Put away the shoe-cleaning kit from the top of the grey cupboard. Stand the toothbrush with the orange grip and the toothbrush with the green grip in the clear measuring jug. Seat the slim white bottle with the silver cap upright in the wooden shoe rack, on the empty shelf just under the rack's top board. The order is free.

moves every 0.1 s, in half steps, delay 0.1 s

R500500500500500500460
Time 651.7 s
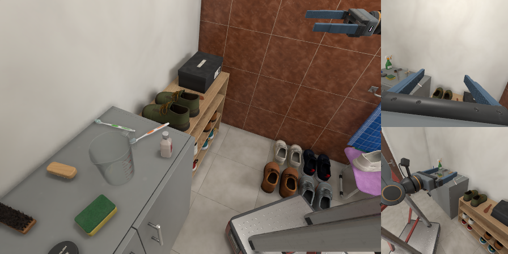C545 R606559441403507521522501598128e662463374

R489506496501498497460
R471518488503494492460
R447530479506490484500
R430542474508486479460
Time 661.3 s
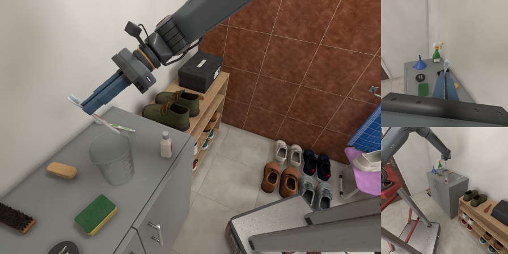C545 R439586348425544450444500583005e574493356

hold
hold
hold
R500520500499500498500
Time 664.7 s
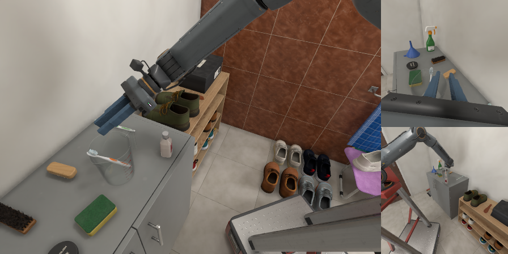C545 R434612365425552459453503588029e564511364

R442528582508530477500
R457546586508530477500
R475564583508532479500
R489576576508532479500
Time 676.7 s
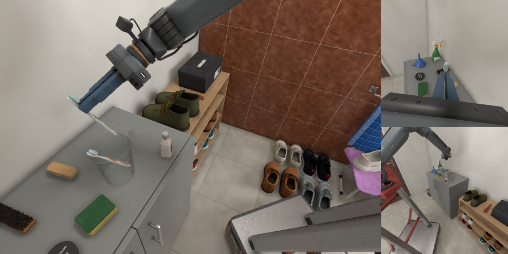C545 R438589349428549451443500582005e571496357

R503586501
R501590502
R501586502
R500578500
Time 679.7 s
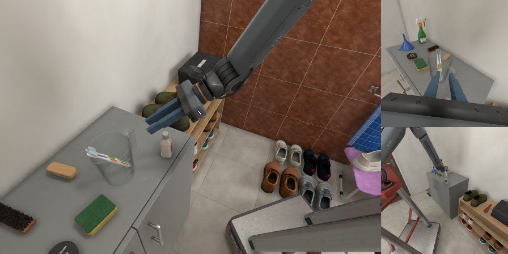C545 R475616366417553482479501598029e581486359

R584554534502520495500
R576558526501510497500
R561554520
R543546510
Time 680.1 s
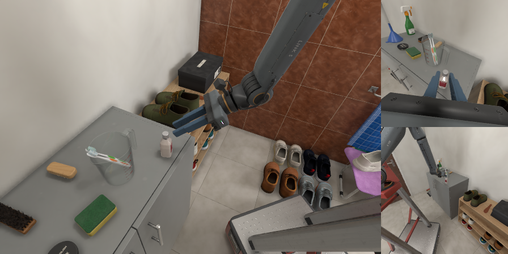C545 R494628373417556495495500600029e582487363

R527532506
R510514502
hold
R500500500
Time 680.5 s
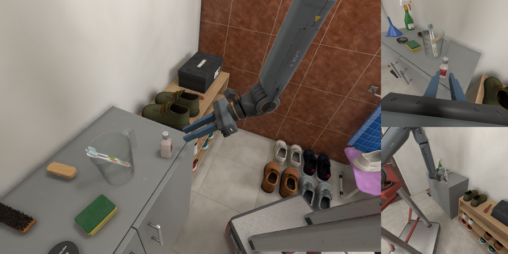C545 R500635375417556496495500600029e579492367

hold
R496502500500500500540
R488506498500500500540
R486508497500500500540
R486510497500500500540
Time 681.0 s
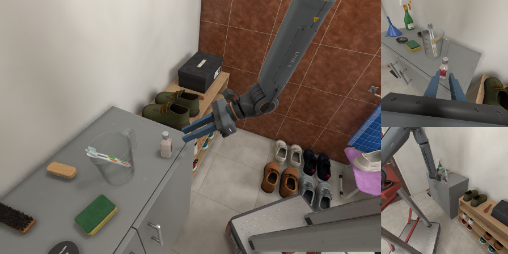C545 R499635375417556496495500600029e578493367

R481512497500500500528
R474514496
R465520495
R456528495
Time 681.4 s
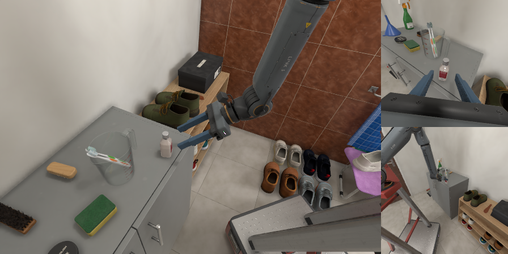C545 R495638374417556495495500600069e576496366

R452532495
R450532495
R455528497
R466522497
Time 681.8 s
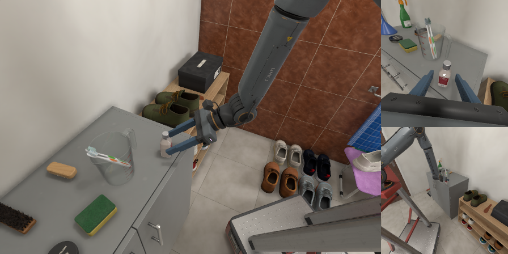C545 R484645373417556495495500600070e569503365

R480514500502500499500
R494504501
R500500500500500500500
hold
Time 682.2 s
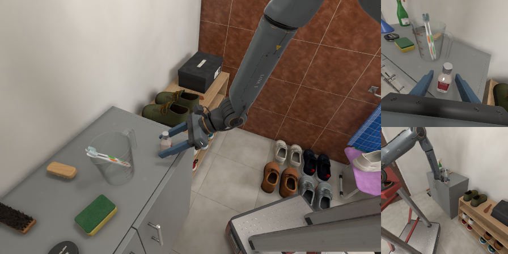C545 R479648373417556496495500600070e566507364

hold
R500500500500500500460
R500500500500500500460
R500500500500500500460
R502500499500500500460
R502500499500500500460
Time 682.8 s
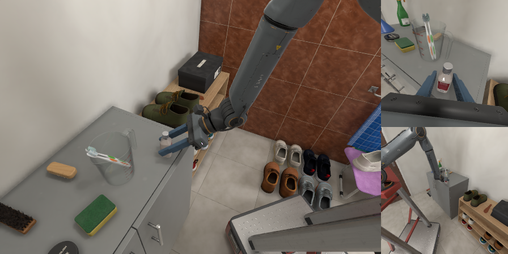C545 R479648373417556496495500600040e566507364

hold
R507498510
R516494528
R527490547
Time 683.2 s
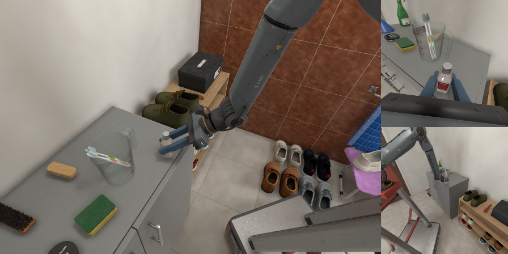C545 R480648373417556496495500600039e567507364

R536486563500502500500
R541482580500504500500
R541480591500506500500
R543490595500508500500
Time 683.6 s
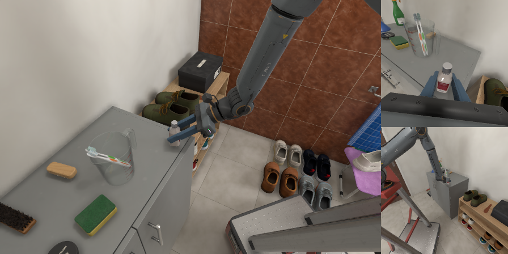C545 R487645387417556497496500600039e573504374

R545506594500510500500
R545524594500512500500
R544540588500512500500
R544550583500512500500
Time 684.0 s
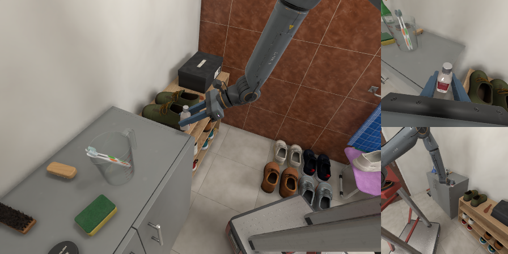C545 R497646408417556503503500600039e580506386

R546558581500512500500
R542562578502512499500
R542566573502512499500
R543568571500514500500
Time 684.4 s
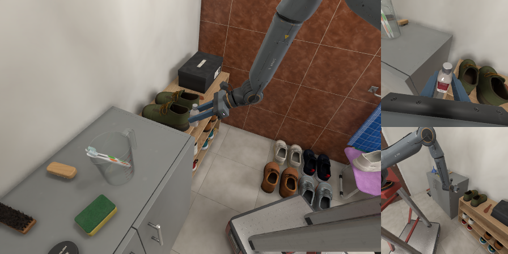C545 R507659426418556509511500599039e584517399

R543568571500514500500
R542568571500512500500
R542568571500512500500
R542570571502512499500
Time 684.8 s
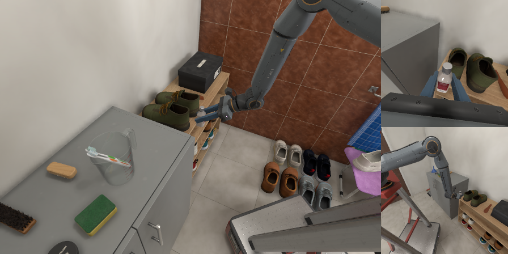C545 R518676444419556518522501598039e590536413

R541570570502512499500
R541570570500512500500
R539572570500512500500
R536574569501514497500
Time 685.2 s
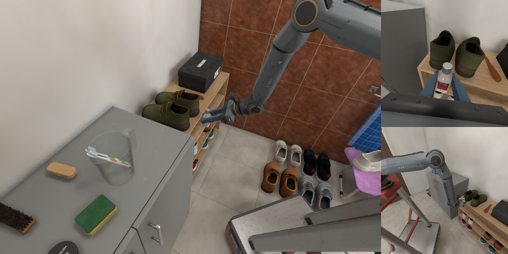C545 R526690457420556524529500596039e595548419

R532574569501514497500
R530576570500512500500
R525580568500512500500
R524580566502512499500
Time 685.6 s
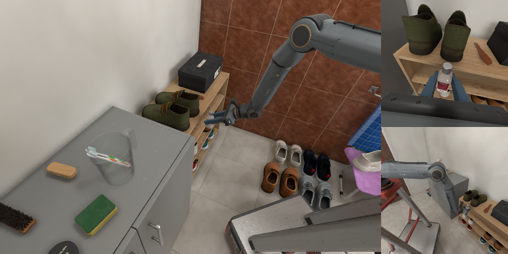C545 R534709475423556531538501592039e604572423

R524578566502510499500
R527576567
R528574564500504500500
R529562557
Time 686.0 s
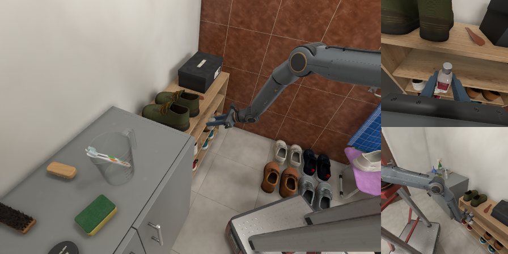C545 R538725488425556535543500591039e610589422

R523544544
R516526528
R507510510
hold
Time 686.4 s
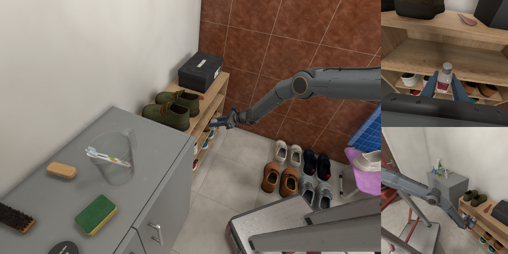C545 R544736497425556536544500590039e618608417

R500500500
hold
hold
R500498500
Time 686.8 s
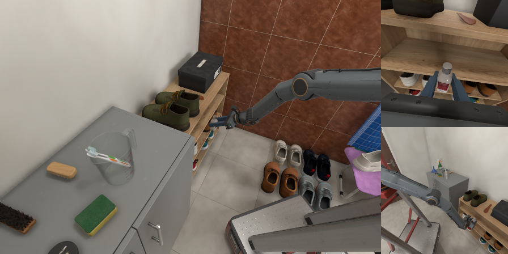C545 R544736498426556536544500590039e618608417

Re497492508
Re494488516
Re492484521
Re491482525
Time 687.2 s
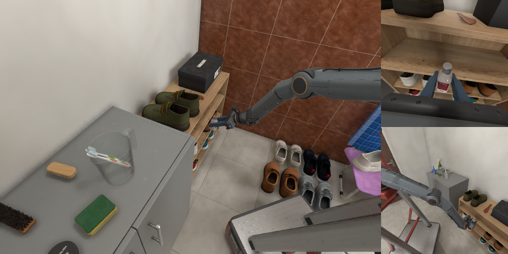C545 R544736498426556537544500590039e617606420

Re490480528
Re490480528
R500498500e490482528
Re490484526
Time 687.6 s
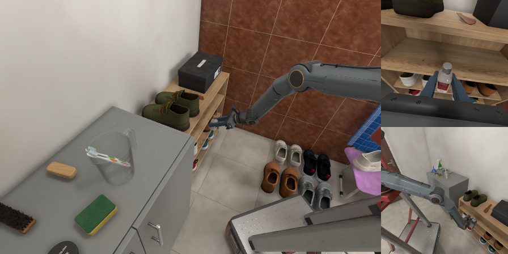C545 R544736498426556537544500590039e615603425

Re491486525
Re491486524
Re492488521
Re493490518
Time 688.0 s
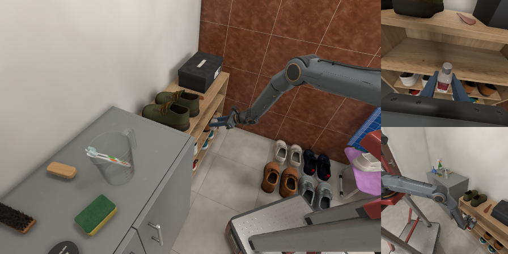C545 R544736498426556537544500590039e612600430

Re496494515
R500500500e497496512
Re496496511
R500502500
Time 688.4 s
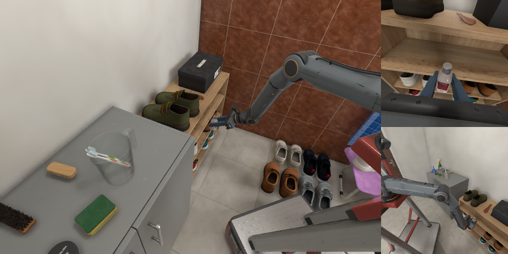C545 R544735498426556536544500590039e611598434

Re498500505
hold
hold
hold
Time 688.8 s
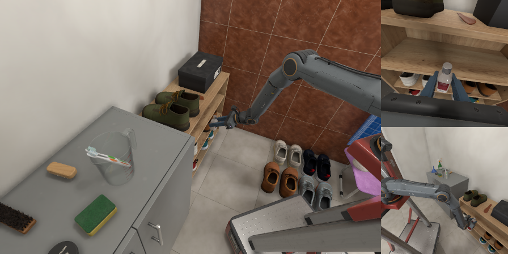C545 R544736498426556536544500590039e611598435

hold
hold
R482500510
R462502518
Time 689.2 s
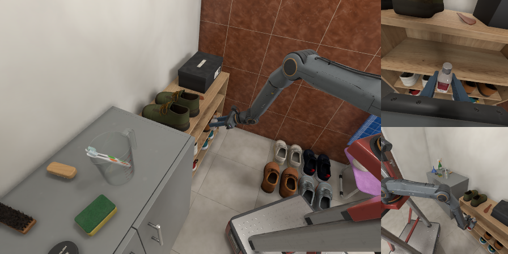C545 R544736498426556536544500590039e610599435

R442504527
R429504533502500499500
R426504536
R432504534
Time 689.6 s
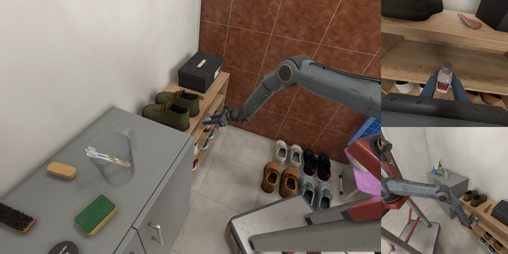C545 R532737504425556536543500590039e606604432

R445506528
R459508520
R477510512
R489512505
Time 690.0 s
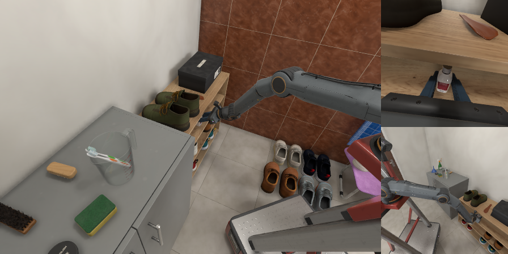C545 R520738510426556536544500590039e601614427

R496512502
R498510501
hold
hold
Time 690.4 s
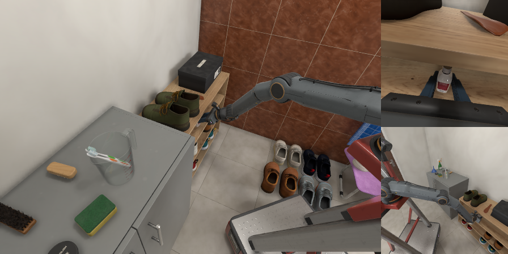C545 R518741510426556536544499590039e602619426

hold
R501502502
R501504502
R502508499
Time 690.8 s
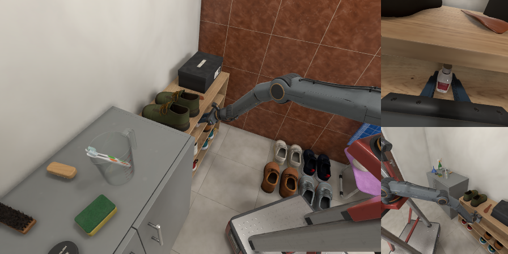C545 R518741511426556537544499590039e602619426

R500500500
hold
hold
hold
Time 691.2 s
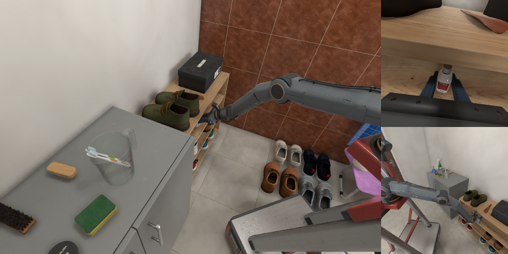C545 R518741511426556537544499590039e602619426

hold
hold
R500500500500500500531
hold
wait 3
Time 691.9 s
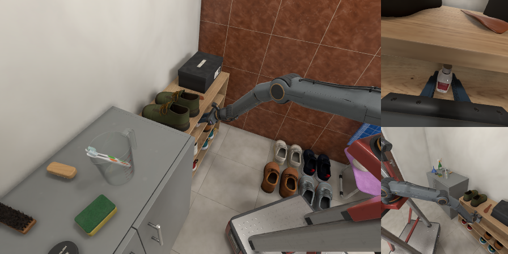C545 R518741511426556537544499590045e602619426

hold
hold
hold
R509498496
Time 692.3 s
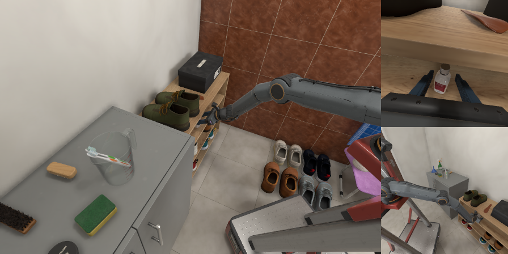C545 R518741511426556537544499590070e602619426

R523496488
R538494482
R551492476
R561488469
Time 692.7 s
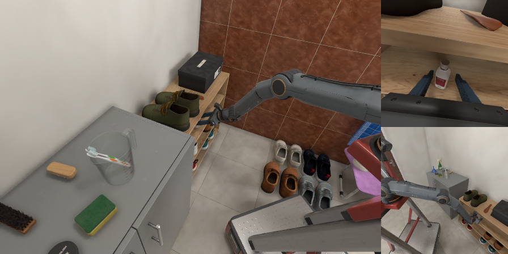C545 R524740508426556537544499590070e603611429

R572484465
R576480463
R576478463
R565482468
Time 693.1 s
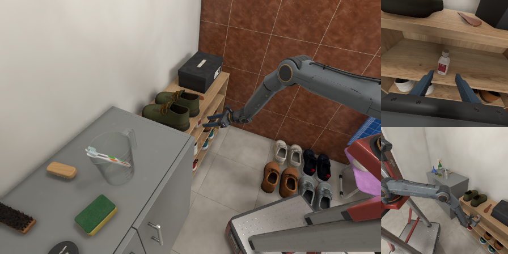C545 R538737501426556537544499590070e608601433

R551486476
R530492485
hold
R502500499
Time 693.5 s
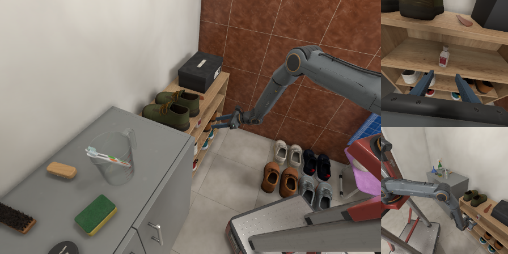C545 R549733495426556537544499590070e613594436

hold
hold
hold
hold
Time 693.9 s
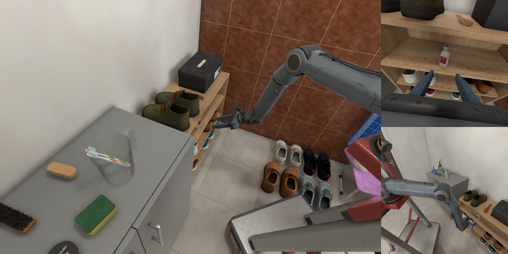C545 R549733495426556536544499590070e613594436

hold
hold
hold
hold
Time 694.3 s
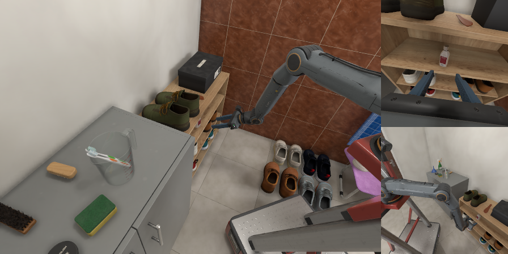C545 R549733495426556536544499590070e613594436

hold
hold
hold
hold
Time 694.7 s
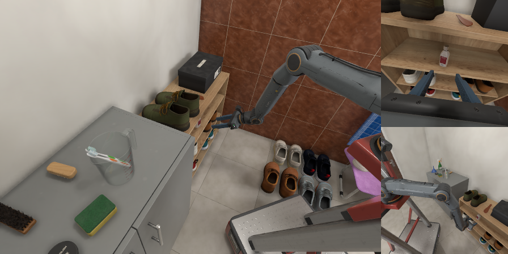C545 R549733495426556536544499590070e613594436

done
